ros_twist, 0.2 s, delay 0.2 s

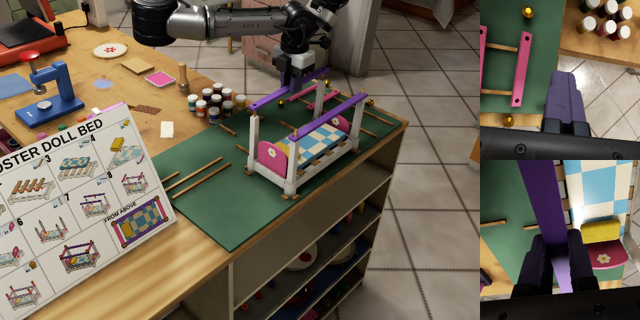R 527 -117 219, 0 0 -100, 99 14 0, 19. L 299 143 201, -9 -60 -79, -97 -12 21, 0. Base. Camera 1293 -849 817, -63 46 -63, 59 81 1

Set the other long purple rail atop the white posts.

right_twist: {linear: {x: 0.000, y: 0.000, z: -0.013}, angular: {x: 0.00, y: 0.00, z: 0.00}}
right_gripper: {position: 0.000}
left_twist: {linear: {x: 0.000, y: 0.000, z: 0.000}, angular: {x: 0.00, y: 0.00, z: 0.00}}
left_gripper: {position: 0.000}
cmd_vel: {linear: {x: 0.000, y: 0.000}, angular: {z: 0.00}}
